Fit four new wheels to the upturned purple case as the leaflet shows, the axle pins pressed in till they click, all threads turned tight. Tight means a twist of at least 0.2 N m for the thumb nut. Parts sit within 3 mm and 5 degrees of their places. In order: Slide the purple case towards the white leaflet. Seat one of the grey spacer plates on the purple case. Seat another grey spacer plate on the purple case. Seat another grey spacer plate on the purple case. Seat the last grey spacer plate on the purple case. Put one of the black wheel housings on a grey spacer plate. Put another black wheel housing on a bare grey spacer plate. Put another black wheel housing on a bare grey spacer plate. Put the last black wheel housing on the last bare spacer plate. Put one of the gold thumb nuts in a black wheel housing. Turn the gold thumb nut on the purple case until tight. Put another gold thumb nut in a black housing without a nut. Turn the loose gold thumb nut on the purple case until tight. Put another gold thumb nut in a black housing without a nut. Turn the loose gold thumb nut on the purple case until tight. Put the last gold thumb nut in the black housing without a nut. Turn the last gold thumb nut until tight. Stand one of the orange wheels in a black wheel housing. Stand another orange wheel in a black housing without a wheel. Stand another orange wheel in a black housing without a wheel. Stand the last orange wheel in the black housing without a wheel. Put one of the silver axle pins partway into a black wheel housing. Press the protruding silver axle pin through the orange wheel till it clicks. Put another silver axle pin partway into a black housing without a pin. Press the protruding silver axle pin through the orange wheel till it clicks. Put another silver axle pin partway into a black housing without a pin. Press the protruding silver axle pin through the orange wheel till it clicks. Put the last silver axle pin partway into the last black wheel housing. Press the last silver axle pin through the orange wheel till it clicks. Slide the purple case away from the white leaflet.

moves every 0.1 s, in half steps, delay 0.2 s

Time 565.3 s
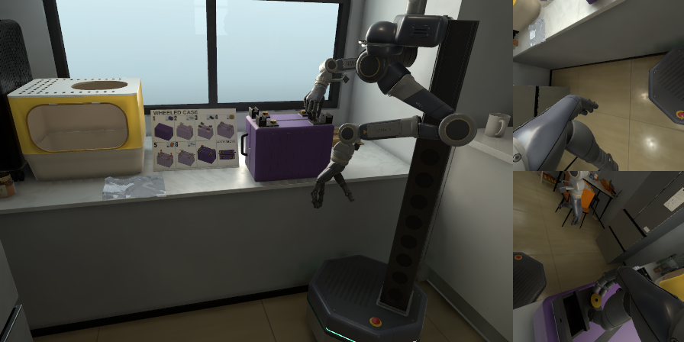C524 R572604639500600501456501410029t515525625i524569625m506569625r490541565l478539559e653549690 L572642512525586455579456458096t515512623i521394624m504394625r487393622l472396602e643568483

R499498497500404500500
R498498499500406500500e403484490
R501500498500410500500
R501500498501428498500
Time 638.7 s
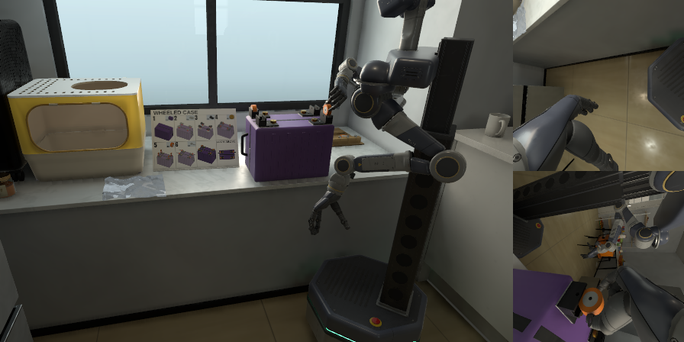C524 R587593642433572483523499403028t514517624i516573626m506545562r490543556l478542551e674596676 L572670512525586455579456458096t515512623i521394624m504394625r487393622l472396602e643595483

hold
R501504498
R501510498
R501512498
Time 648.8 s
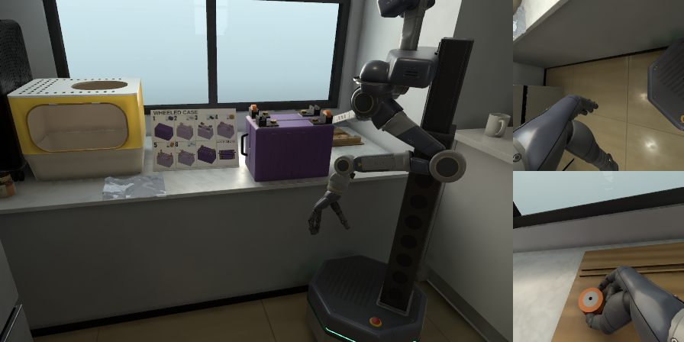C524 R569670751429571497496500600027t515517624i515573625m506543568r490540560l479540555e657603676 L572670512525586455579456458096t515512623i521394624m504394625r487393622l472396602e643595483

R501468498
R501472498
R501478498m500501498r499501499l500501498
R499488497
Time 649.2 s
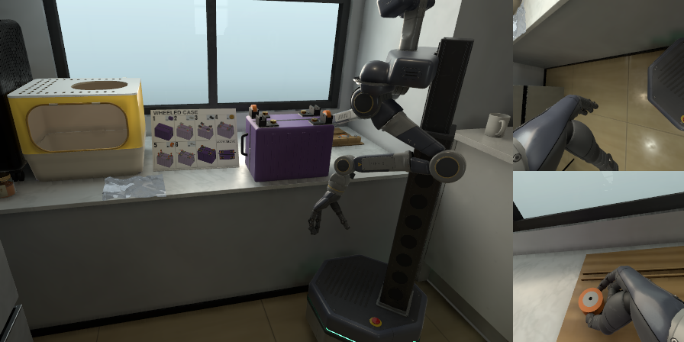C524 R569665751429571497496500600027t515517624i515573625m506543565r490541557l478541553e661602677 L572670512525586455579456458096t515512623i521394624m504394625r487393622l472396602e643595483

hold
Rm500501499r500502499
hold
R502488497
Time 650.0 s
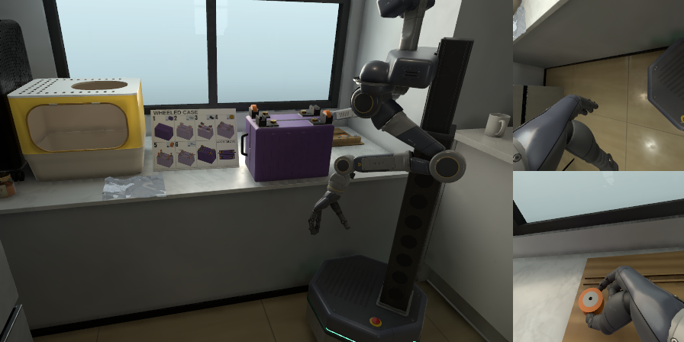C524 R569657751430571496494500600028t515517624i515573625m506545562r490543556l478542551e664601677 L572670512525586455579456458096t515512623i521394624m504394625r487393622l472396602e643595483

R503380480503474488500e534430528
R502382473503464483500e528428527
R500386465504454482500e515430526
R499396460508448479500
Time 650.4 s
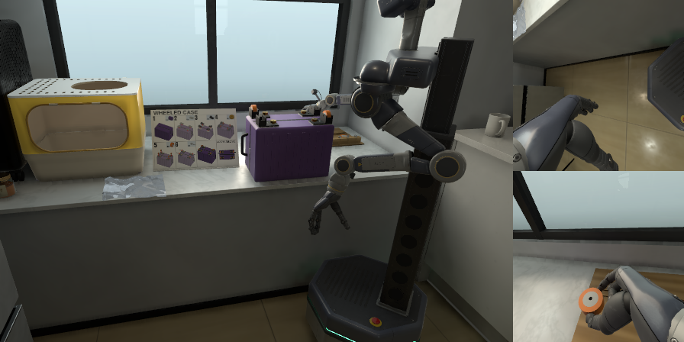C524 R570633747439578485476499597028t515517624i515573625m506545562r490543556l478542551e671587683 L572670512525586455579456458096t515512623i521394624m504394625r487393622l472396602e643595483

R500406458511446479500
R499420455513444480500
R499430455514444481500
R499440455515446483500e484458514
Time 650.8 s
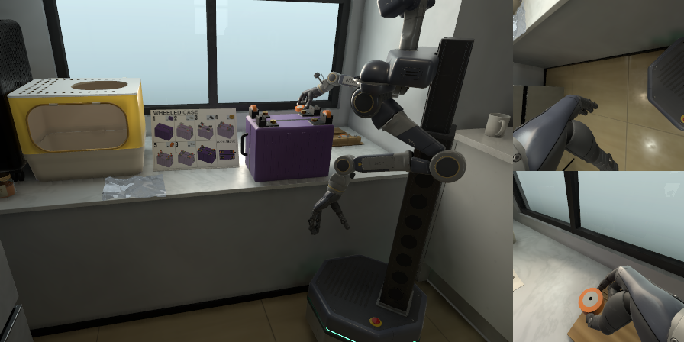C524 R571614738461588472441499581028t515517624i515573625m506545562r490543556l478542551e671575687 L572670512525586455579456458096t515512623i521394624m504394625r487393622l472396602e643595483

R499448455518446485500e483462513
R501452456520446487500e485466509
R501456453522446488500
R502460452522446490500
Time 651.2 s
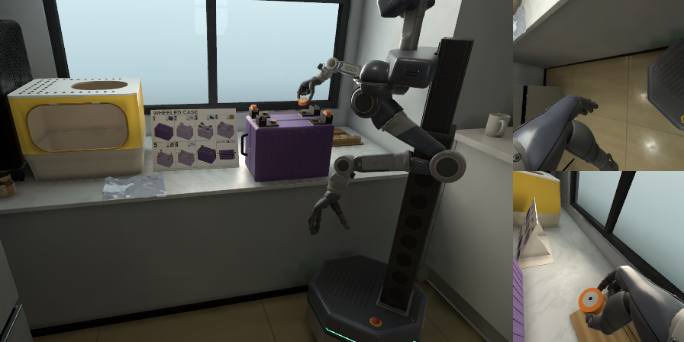C524 R572603729483595473414499550028t515517624i515573625m506545562r490543556l478542551e668567689 L572670512525586455579456458096t515512623i521394624m504394625r487393622l472396602e643595483

R504464451523446493500
R506468452524446496500
R504470451523446498500e496482502
R506472452523448500500
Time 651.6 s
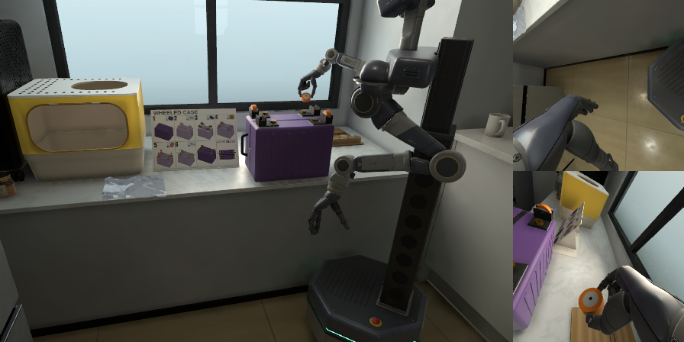C524 R573595719497599487401499512028t515517624i515573625m506545562r490543556l478542551e666564690 L572670512525586455579456458096t515512623i521394624m504394625r487393622l472396602e643595483

R506474452524448503500
R508478453525446506500
R508480453524446507500
R510482452523448509500e508500498
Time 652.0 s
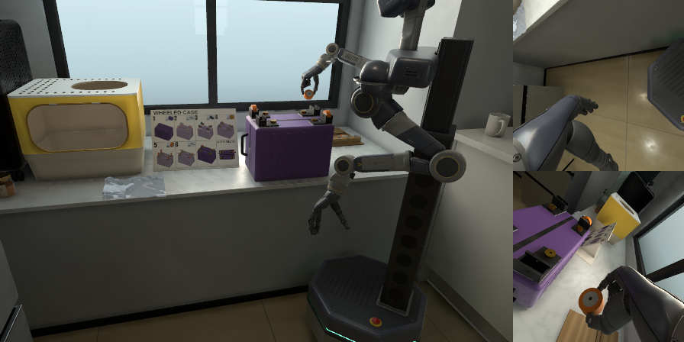C524 R574590710497600505404499471028t515517624i515573625m506545562r490543556l478542551e667563690 L572670512525586455579456458096t515512623i521394624m504394625r487393622l472396602e643595483

R510482452521448511500
R510484452519446514500
R509486454518446516500
R511488455516446517500e505522496
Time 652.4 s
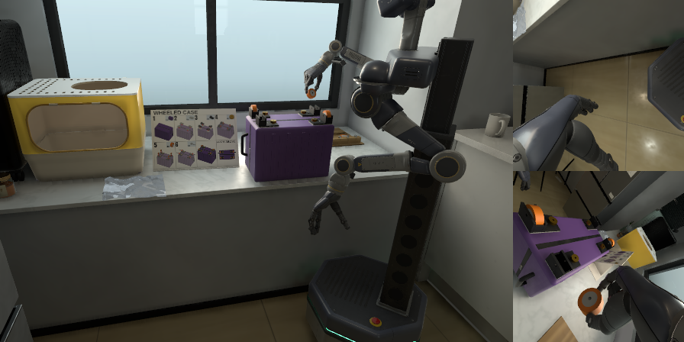C524 R575586701483597518424499436027t515517624i515573625m506545562r490543556l478542551e669565689 L572670512525586455579456458096t515512623i521394624m504394625r487393622l472396602e643595483

R512490458515448518500e505520496
R512490458511448521500e503528495
R512492458511448521500e498528496
R511494460508448521500e492526498
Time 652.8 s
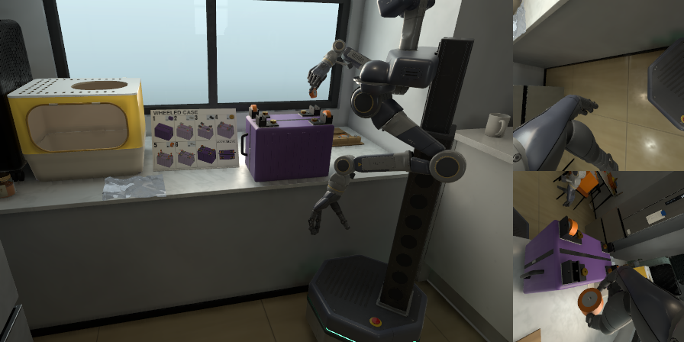C524 R577584692462591518455499411027t515517624i515573625m506545562r490543556l478542551e670570688 L572670512525586455579456458096t515512623i521394624m504394625r487393622l472396602e643595483

R511496460507446523500e490530496
R508498460503446525500e486532496
R509500463500448523500e483528497
R508506468499454521500e480526497
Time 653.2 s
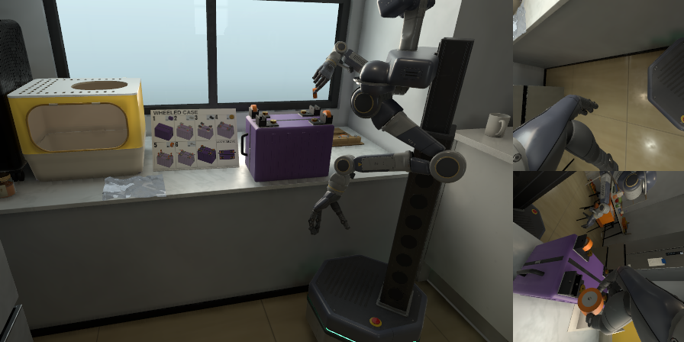C524 R578583683442581503494499400027t515517624i515573625m506545562r490543556l478542551e668577687 L572670512525586455579456458096t515512623i521394624m504394625r487393622l472396602e643595483

R505512473499462516500e483526497
R503520480498474511500e489522495
R502524489499488506500
R501522494499496502500
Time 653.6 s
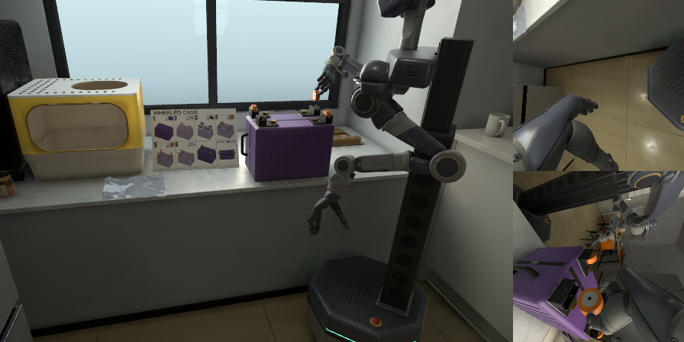C524 R579585676434573484522500403027t515517624i515573625m506545562r490543556l478542551e665582686 L572670512525586455579456458096t515512623i521394624m504394625r487393622l472396602e643595483

R502514497
R501506498
hold
hold
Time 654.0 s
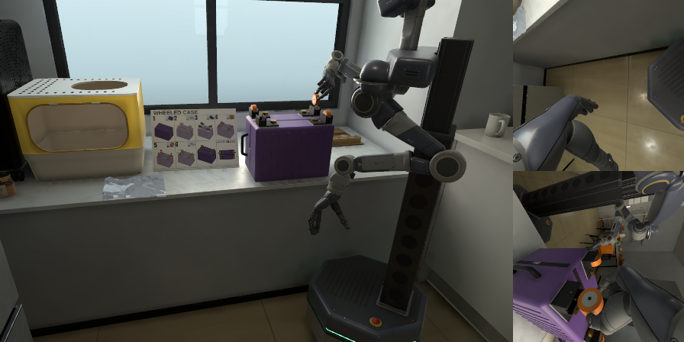C524 R579589676433572483524499403027t515517624i515573625m506545562r490543556l478542551e665585685 L572670512525586455579456458096t515512623i521394624m504394625r487393622l472396602e643595483

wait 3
Rt500518496
hold
R502500497
hold
hold
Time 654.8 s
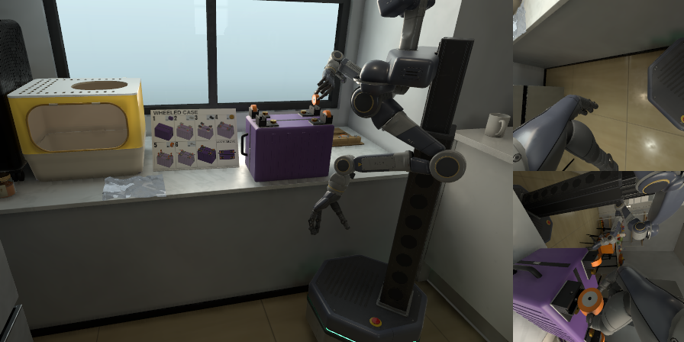C524 R579589676433573483524499403027t514517624i515573625m506545562r490543556l478542551e665585685 L572670512525586455579456458096t515512623i521394624m504394625r487393622l472396602e643595483

hold
R499502497
R499506497502502501500
R499508497
R502508497
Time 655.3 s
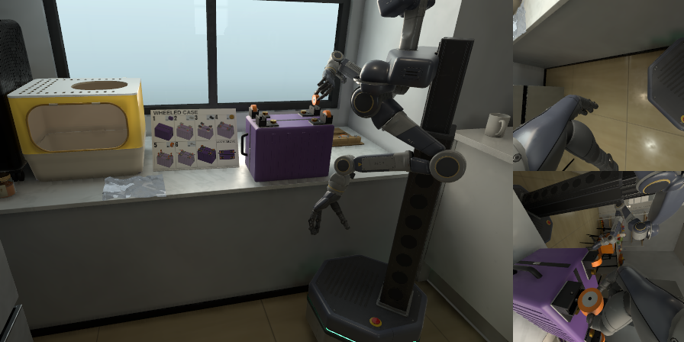C524 R579590676433572483524499403027t514517624i515573625m506545562r490543556l478542551e665586685 L572670512525586455579456458096t515512623i521394624m504394625r487393622l472396602e643595483

R501508498
R501508498
R501508498
R501508498
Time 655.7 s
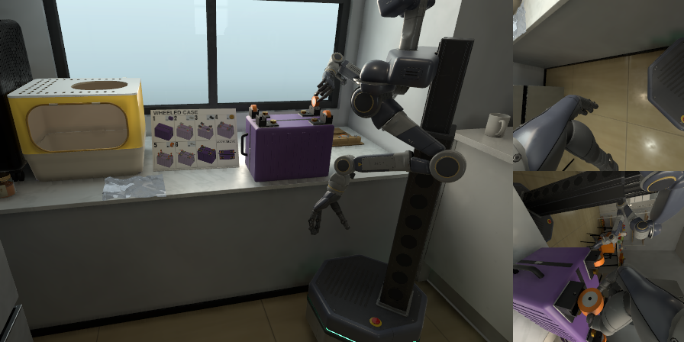C524 R579592676433572484523500403027t514517624i515573625m506545562r490543556l478542551e665587684 L572670512525586455579456458096t515512623i521394624m504394625r487393622l472396602e643595483

hold
Rt502517497
hold
hold
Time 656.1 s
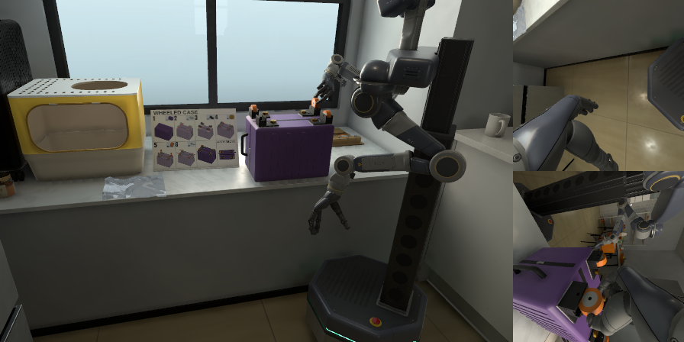C524 R579593676433572484523500403027t514517624i515573625m506545562r490543556l478542551e666588684 L572670512525586455579456458096t515512623i521394624m504394625r487393622l472396602e643595483

R502502497501500498500
R502508497
R501512498
R501512498
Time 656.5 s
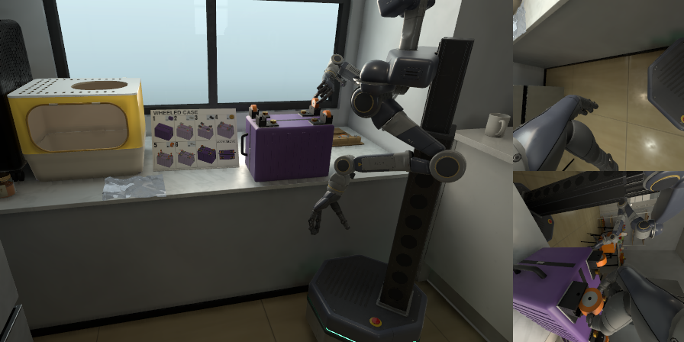C524 R579594676433573484523500403027t515517624i515573625m506545562r490543556l478542551e666588684 L572670512525586455579456458096t515512623i521394624m504394625r487393622l472396602e643595483

R501512498e506502499
R501512498
R501512498
R499512497499500497500
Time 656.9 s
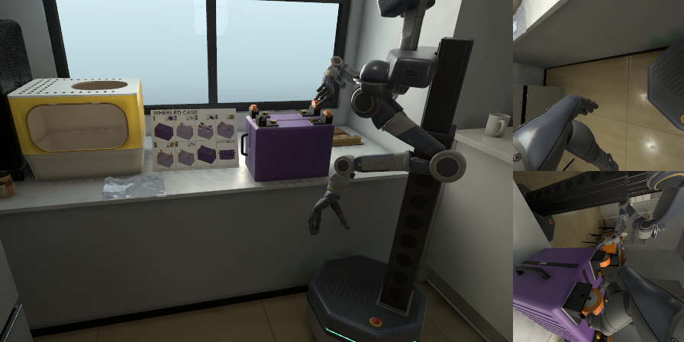C524 R579597676433573484523500403027t515517624i515573625m506545562r490543556l478542551e666589683 L572670512525586455579456458096t515512623i521394624m504394625r487393622l472396602e643595483

R499508497
R501504498500500500500
hold
hold
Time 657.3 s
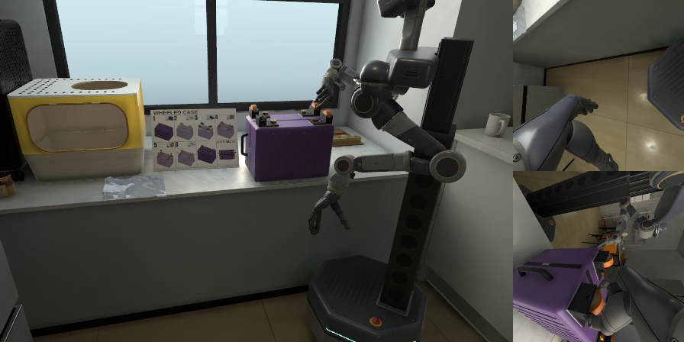C524 R579599676434574484523499403027t515517624i515573625m506545562r490543556l478542551e666590683 L572670512525586455579456458096t515512623i521394624m504394625r487393622l472396602e643595483

hold
Rt501509499i501491499
R499498497501500498500t501500500i500499500
Rt500498500i500501500
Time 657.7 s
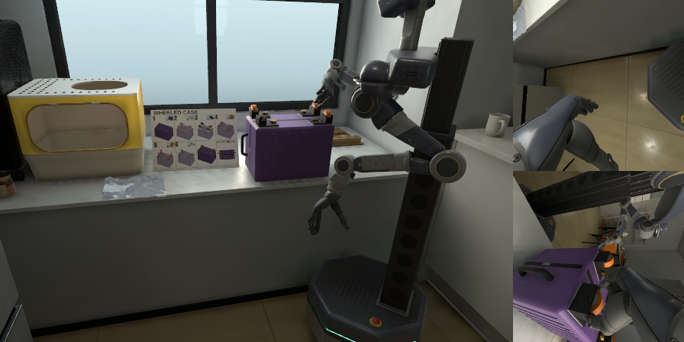C524 R579600676434573484523500403027t515517624i515573625m506545562r490543556l478542551e666590682 L572670512525586455579456458096t515512623i521394624m504394625r487393622l472396602e643595483

Rt499497500i500502500
Rt499497500i500504500
Rt500493500i500509500m500499503r500499502l500499501
R504496498t500492500i500511500m500499506r500498505l501497503
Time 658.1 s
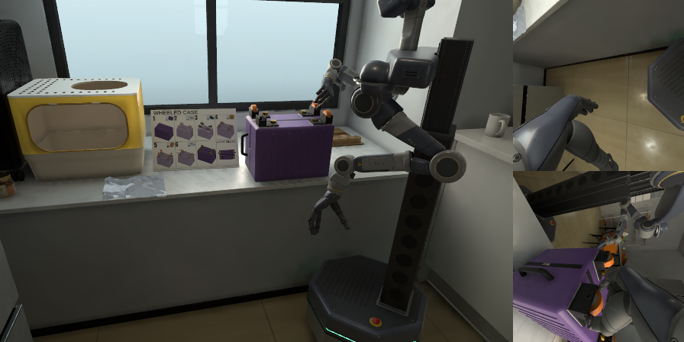C524 R579600676435574484523500403033t514513624i515577625m506545562r490543556l478542551e666590683 L572670512525586455579456458096t515512623i521394624m504394625r487393622l472396602e643595483

R506490499499500502500r500499504l500499504
R507476500t500498500i500504500m500500506r500497504l500499503
R509464501m500500506r500498504l500501504
R509458501500506500500l501499504e509476508
